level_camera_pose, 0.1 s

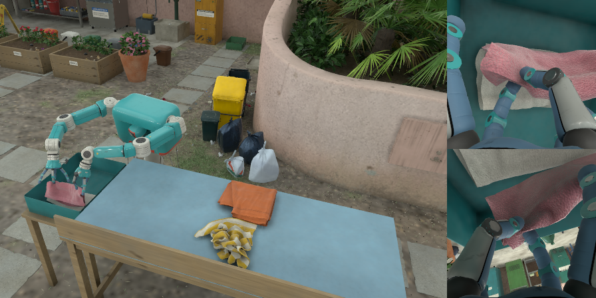R -914 1281 1566, 4 88 -47, 29 -46 -84, 2, tips 0 -5 123, 75 0 122, 0 10 123, -75 0 122. L -757 1279 1515, -30 88 -37, -72 -46 -52, 1, tips 0 7 123, 75 0 122, 0 -8 124, -75 0 122. Base. Camera 2095, 3 54 84, 100 -5 0
R272820642504588453529454416002t500500500i500500500m500500500r500500500 L311820629470588463428454448001t500500500i500500500m500500500r500500500 B500500500

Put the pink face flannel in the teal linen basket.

R272823643504588454530455416000t500523482m500467474r499500500 L311823630471588463428454447000t500477483m500533472
